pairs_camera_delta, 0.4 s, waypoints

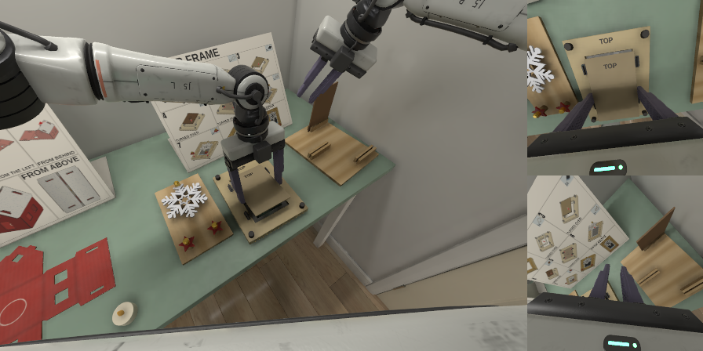R 117 -219 538, -35 31 89, 90 37 22, 26. L -9 33 524, 8 71 70, 86 -41 32, 102. Base. Head -4 52. Camera 1284, 0 -62 -79

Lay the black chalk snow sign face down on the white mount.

R: position x=+0 y=+0 z=+0 rotation rx=+0.0 ry=-0.1 rz=+0.0 | L: position x=+0 y=+7 z=+11 rotation rx=+3.5 ry=+2.0 rz=-1.7 grip=-3 | base forward=+0 left=+0 turn_left=+0.0 | head pan=-0.1 tilt=+0.0
